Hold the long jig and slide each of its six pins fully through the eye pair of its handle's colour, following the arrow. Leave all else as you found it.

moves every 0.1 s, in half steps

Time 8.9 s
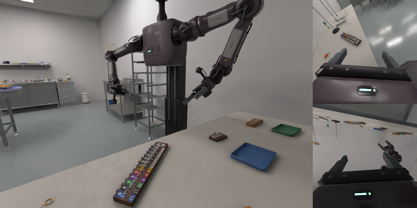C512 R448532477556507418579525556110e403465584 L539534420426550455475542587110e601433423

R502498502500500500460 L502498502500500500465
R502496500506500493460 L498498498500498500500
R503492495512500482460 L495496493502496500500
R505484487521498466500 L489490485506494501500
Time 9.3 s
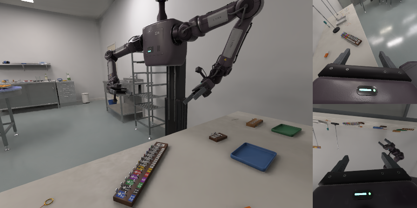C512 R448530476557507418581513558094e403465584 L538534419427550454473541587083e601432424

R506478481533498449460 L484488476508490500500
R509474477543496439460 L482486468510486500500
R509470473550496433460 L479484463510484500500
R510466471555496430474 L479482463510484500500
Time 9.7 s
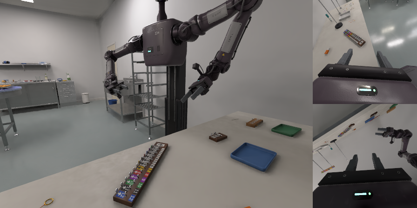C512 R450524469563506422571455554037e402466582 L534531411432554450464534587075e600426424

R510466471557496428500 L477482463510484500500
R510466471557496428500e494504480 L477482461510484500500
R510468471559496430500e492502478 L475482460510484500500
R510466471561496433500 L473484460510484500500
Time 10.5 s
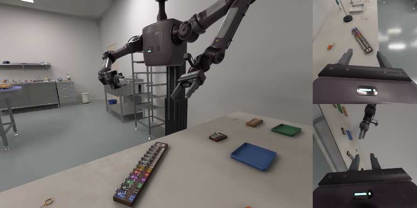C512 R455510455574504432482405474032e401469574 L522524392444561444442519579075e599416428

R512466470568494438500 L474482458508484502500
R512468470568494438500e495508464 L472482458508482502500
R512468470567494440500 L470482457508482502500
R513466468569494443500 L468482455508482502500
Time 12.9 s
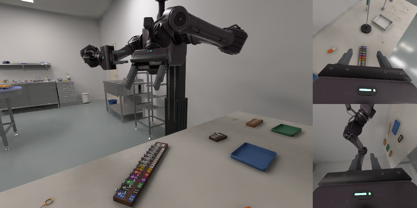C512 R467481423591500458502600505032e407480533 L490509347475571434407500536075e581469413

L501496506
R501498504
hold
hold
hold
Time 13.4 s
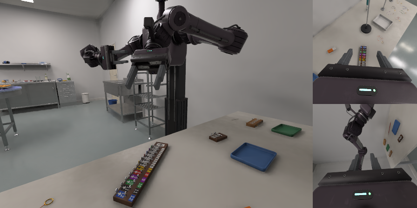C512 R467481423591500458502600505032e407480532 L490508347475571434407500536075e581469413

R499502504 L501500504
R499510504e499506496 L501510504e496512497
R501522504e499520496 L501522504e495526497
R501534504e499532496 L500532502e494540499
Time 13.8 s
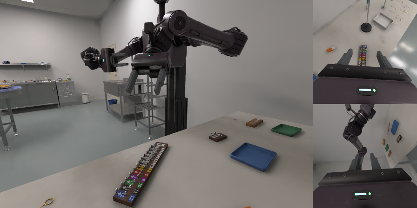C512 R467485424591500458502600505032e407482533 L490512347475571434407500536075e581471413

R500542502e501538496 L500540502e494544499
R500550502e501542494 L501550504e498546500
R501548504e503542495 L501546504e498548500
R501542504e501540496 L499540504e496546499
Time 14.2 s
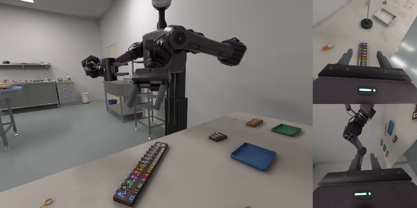C512 R467496423591500458502600505032e407492533 L490523347475571434407500536075e581481413

R501538504e501538496 L500536502e494544499
R499538504e501538494 L502536502e494544499
R499538504e501538494 L501540504e496544499
R501536504e501538494 L499536504e494544499
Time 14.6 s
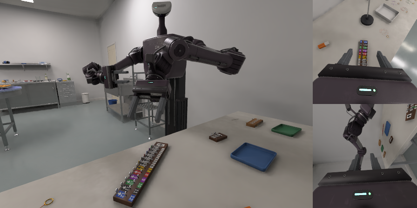C512 R467505424591500458502600505032e407501533 L490533347475571434407500536075e581490413

R502536502e501536494 L500534502e494542499
R502534502e499536494 L502532502e494540499
R499536504e499538496 L501536504e496542499
R499538504e501538496 L499538504e494544499
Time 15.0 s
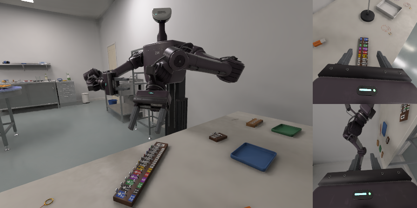C512 R467514423591500458502600505032e407510533 L490541347475571434407500536075e581499413

R499538504e501538496 L500538502e494544499
R501538504e501538496 L502536502e496544499
R501538504e501538496 L501536504e496542499
R500534502e501536494 L501534504e494542499
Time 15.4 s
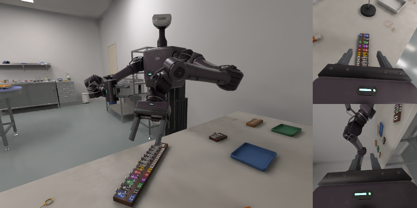C512 R467523424591500458502600505032e407519533 L490550347475571434407500536075e581508413

R500526502e499534494 L500524502e493542496
R501514504e499524496 L500514502e493530496
hold
R501500504 L501498504
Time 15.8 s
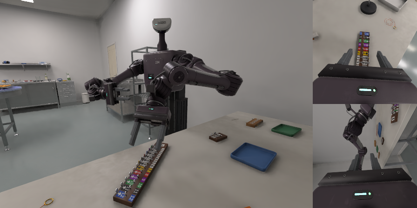C512 R467525423591500458502600505032e407524533 L490553347475571434407500536075e581513413

hold
hold
hold
L499512496
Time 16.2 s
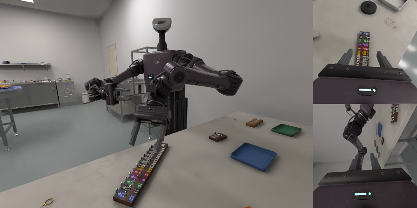C512 R467525423591500458502600505032e407524533 L490553347475571434407500536075e581513413

L497526487
L496540479
L497548477
L495544483
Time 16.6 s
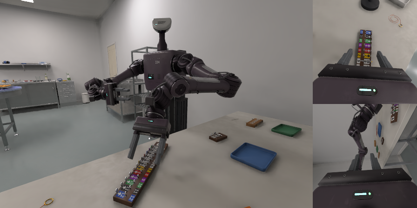C512 R467526423591500458502600505032e407524533 L489563342475571434407500536075e580515413

L496534491
L497526495
L498520498
L500510500
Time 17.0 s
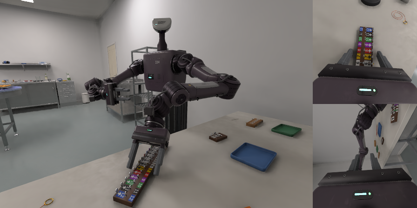C512 R467525424591500458502600505032e407524533 L488569340475571434407500536075e579517414

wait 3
L500498502500500500460
L500498502500500500460
L500498502500500502460
hold
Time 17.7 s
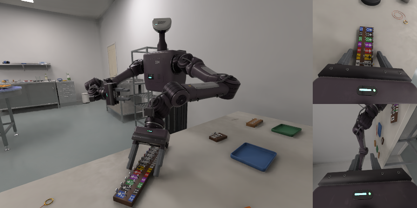C512 R467526423591500458502600505032e407524533 L488569340474571434407500536074e580517414

L501496504498500500500
L501496504498500500460
L502498502500500500490
L500498502500500500490
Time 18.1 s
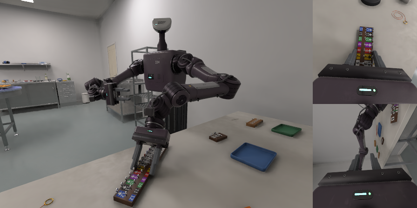C512 R467526424591500458502600505032e407524533 L488569340474571434407500536049e580517414

R502498502 L502486502502500502490
R504500499 L502468502504500509500
R509500494 L504448503507502516500
R512502490 L509434508508508520500
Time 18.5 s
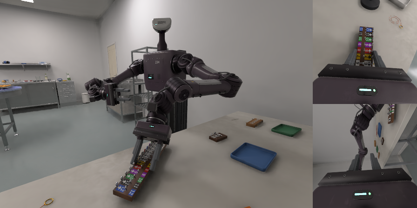C512 R468526422591500458502600505032e407524531 L488563340469571436407493537049e582514414

R515502489 L518438514507516518500
R519502486 L526454524506526511500
R522504480 L529466530503534505500
R525506477 L530472533500536502500
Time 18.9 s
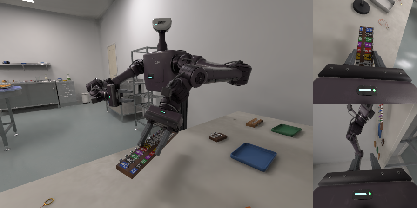C512 R472527418591500458502600505032e410525527 L493553344452570447417483552049e594500417

R526506475 L532478533500538500500
R528506475 L532478535500538500500
R528506475 L532478535500536500500
R526506475 L534478535500536500500
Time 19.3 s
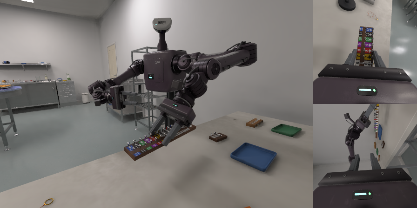C512 R477528413591500458502600505032e413525520 L499549351440569460432483572049e601479423

R526506475 L533478537500538500500
R528504475 L533478537500536500500
R527504477 L533480537500536500500
R527504479 L533480537500536500500
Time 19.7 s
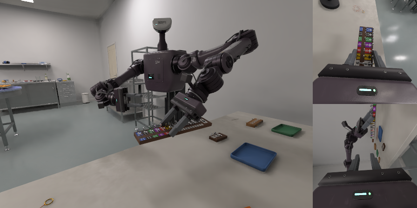C512 R484530406591500458502600505032e418524514 L507544359431569481458483589049e602467428

R527504479 L533480539500536500500
R527504479 L533480539500536500500
R524504480 L533480539500536500500
R524502480 L535480540498538500500
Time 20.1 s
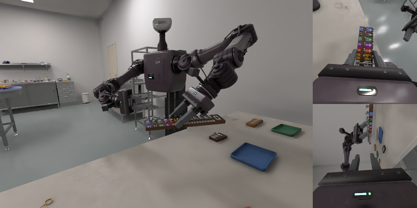C512 R490531400591500458502600505032e422524508 L515540367428569501484483597049e603461432

R524502480 L535480540496536499500
R526502483 L535480540496536501500
R526502485 L537480540494536501500
R525502487 L537480540492536500500
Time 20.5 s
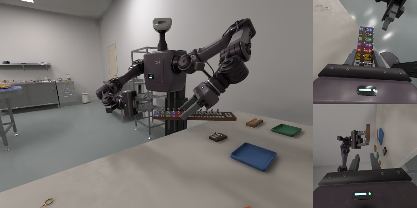C512 R496532395591500458502600505032e427523503 L523536376430569518512487598049e601454435

R523502486 L535480540492534500500
R523500486 L533480539492534500500
R525498489 L528482532494528501500
R522498490 L522488525496520501500
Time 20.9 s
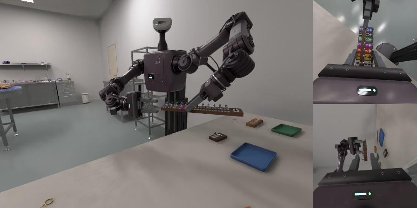C512 R501533392591500458502600505032e432522500 L529533383435570530535493593049e598447437

R527498489 L515492517496512501500
R538498485 L507494507498506500500
R544498484 L501496504500502500500
R544498482 L500498502
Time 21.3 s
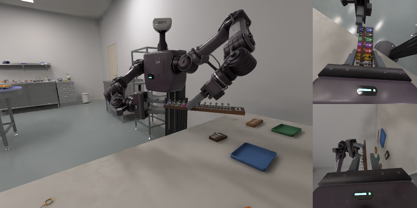C512 R509533388591500458502600505032e438521495 L531531385437570534542494590049e597445438

R540498484
R535498489
R526498495
hold
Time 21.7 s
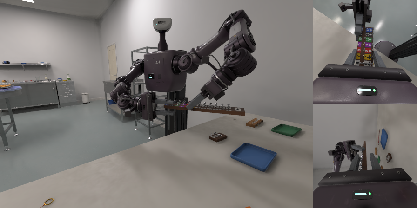C512 R517533384591500458502600505032e444519492 L531532385437570534542494591049e597445438

R502498502
hold
hold
R501496504500500500468
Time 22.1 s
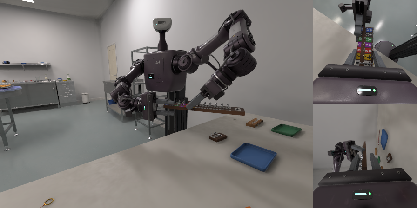C512 R517533384591500458502600505032e445519491 L531532385437570534542494591049e597445438

hold
hold
R499498506
hold
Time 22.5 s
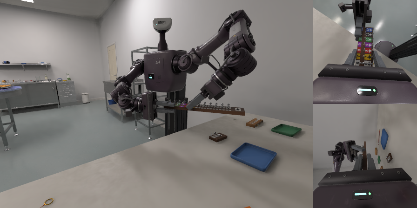C512 R517533384591500458502600505012e444519491 L531532385437570534542494591049e597445438

hold
hold
hold
L501498504500500500515
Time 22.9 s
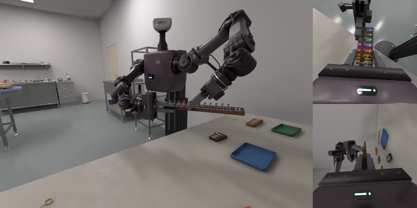C512 R517533384591500458502600505011e444519491 L531532385437570534542494591049e597445438

hold
hold
hold
hold
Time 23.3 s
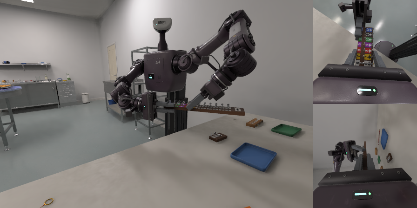C512 R517533384591500458502600505011e444519491 L531532385437570534542494591056e597445438

hold
hold
R501496504
L500486502
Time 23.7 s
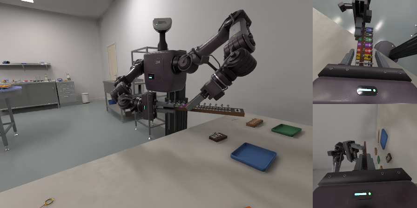C512 R517533384591501458502600505011e444519491 L531532385437570534542494591064e597445438

L500468502
L500456502
L500452502
L500464502
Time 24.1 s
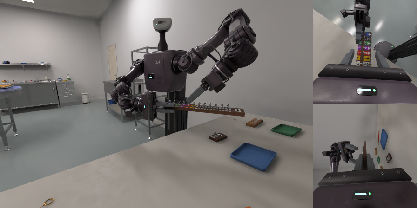C512 R517533384591501458502600505011e444519491 L531523385437570534542494591064e597443441

L500484502
hold
hold
hold
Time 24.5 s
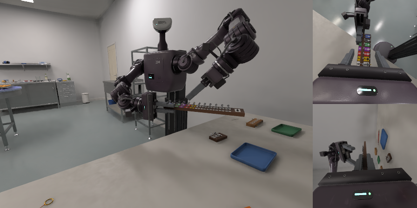C512 R517533384591501458502600505011e444519491 L531522384437570534542494591064e597443441

R499500506505502497500e498502502 L502500502498496498460
R497506505511504494500e497506504 L504502501499490496460
R497510505512506490500 L506504499502486492460
R497510504512506490500 L509506496502482490500
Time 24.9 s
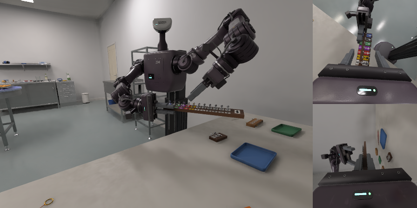C512 R517535384590500456505599512011e443521493 L532523384438572530536492593063e597442443

R497510504512506492500 L509510494502478488500
R496510501512508492500 L512512492503476486461
R494512501507510495500 L512512490503476484500
R492512498500512498500 L511514488501476484500
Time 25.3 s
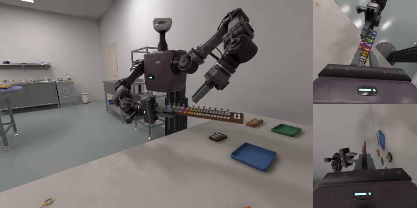C512 R516538384587501450510597520011e443525495 L535525381441578521518487598024e598441445

R493512496498512498500 L509516486501478486500
R493512496498512498500 L507516483501480486500
R493514496498514498500 L508518479501480484500
R491516496498516498500 L509520477501480484500e488504477
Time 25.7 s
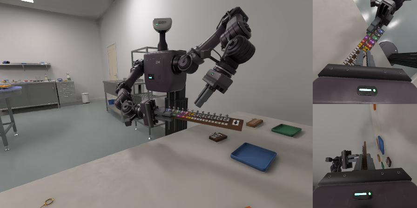C512 R514542382581500441513598518011e444531499 L537530377448584513500485599009e596440443

R489516494498518500500 L507520475499482485500
R491516494500518500500 L507520475497484485500
R493516494500516498500 L508520473497482485500
R491516494498514498500 L508518473499480485500
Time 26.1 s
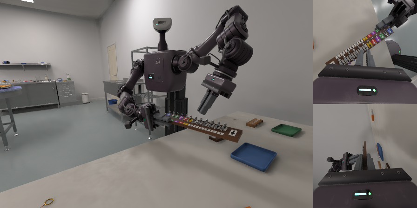C512 R512546380572500431515597516011e445536503 L538535370457590506484486598009e593441439

R493514494498514500500 L508516473499480485500
R495512495498514500500 L509516475497480485500
R495510497498512498500 L511514478497478485500
R495508497498510500500 L513512478497476485500
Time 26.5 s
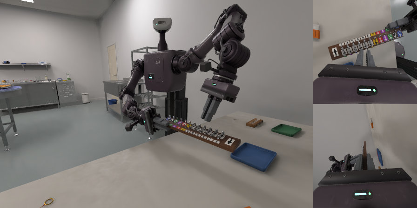C512 R510550378565500424517598514011e447540505 L540539364467594499467490594009e589441435

R495504497495510503500 L512510480495476487500
R496502497490508508500 L514510482495476487500
R496498497489506512500 L511506484497478487500
R496496497490504510500 L511504488498480489500
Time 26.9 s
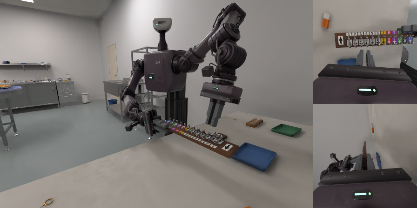C512 R509551376560500420511599508011e448541506 L543542359478597491450497586009e586440432

R496494499490504510500 L508504491498484491500
R496494501490504510500 L506502493497490493500
L503498496
R500496502498500502500 L502498502498498500500
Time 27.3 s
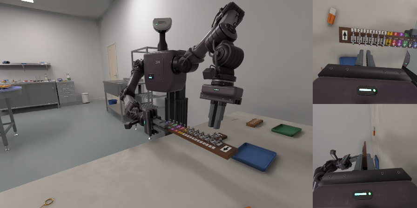C512 R509551375558499418505600502011e448541506 L544542357483598488443500582009e584440431

hold
L501498504500500500500
hold
hold
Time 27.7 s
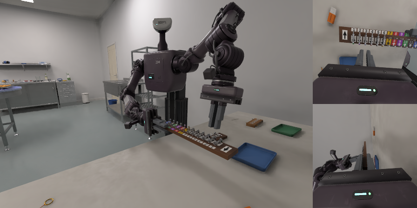C512 R509551375558500418504600502011e448541506 L545543357483598488442500582009e584440431

R499496506
R498494508
Re495496495
hold
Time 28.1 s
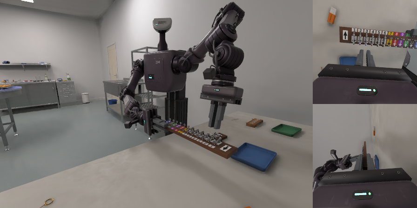C512 R509550376558500418504600502011e447541506 L544543357483598488443500582009e584440431

hold
hold
L496504501
L492512498
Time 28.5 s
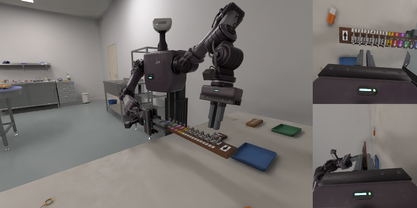C512 R509550376558500418504600502011e447541506 L544544356483598488443500582009e584441431

L492516498
L492514498
L492514498
L492512500
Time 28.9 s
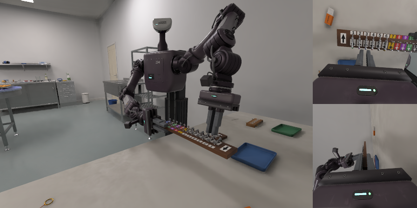C512 R509550376558500418504600502011e447541506 L542547355483598488442500582009e583443428

L493506503
L498500502
hold
hold
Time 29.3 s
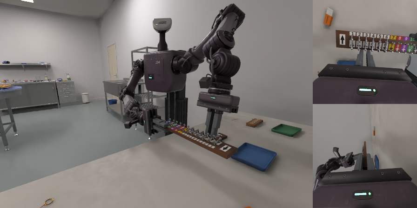C512 R509550376558500418504600502011e447541506 L542548355483598488443500582009e583443427

L501498504498500502491
hold
L499496504500500500500
hold
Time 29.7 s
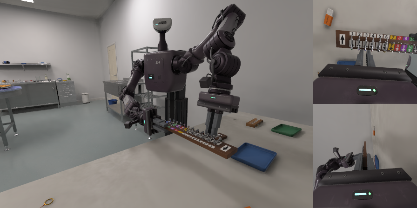C512 R509550376558500418504600502011e447541506 L542548355483598487442500582009e583443427

hold
hold
hold
hold
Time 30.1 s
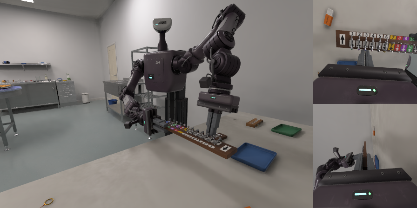C512 R508550376558500418504600502011e447541506 L542548355483598487442500582002e583443427

hold
hold
hold
hold
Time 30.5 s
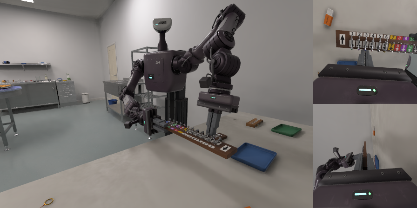C512 R508550376558500418504600502011e447541506 L542548355483598487442500582002e583443427

L507498507
L516496513
L526496522
L532496525
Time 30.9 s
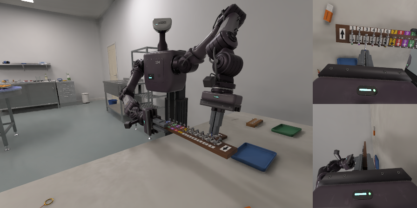C512 R509550376558500419504600502011e447541506 L546548358482598487443500582002e585443430

L533496527
L530496524
L517496516
hold
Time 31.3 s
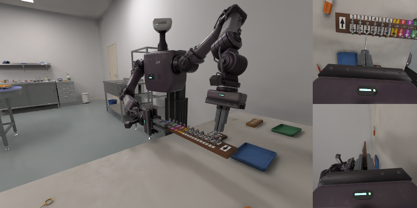C512 R509550376558500418504600502011e447541506 L551548362483598487443500582002e589441434

hold
hold
L501498504
L497494514500500500507
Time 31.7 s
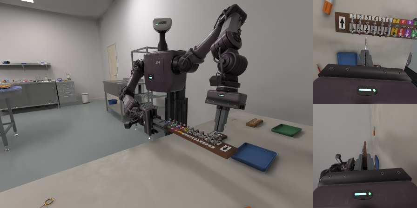C512 R508550376558500418504600502011e447541506 L551548362483598487442500582002e589441434

L485490532
L469490553
L454494576
L443498589e519500518
